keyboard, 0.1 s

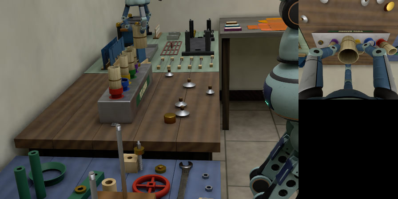R -55 268 1487, 0 100 0, -63 0 -78, 45, tips 0 -30 146, 26 15 146, -27 15 146. Base. Camera 1352, -2 35 94, 100 6 0

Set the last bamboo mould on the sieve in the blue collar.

> a12 r8 s19 x15
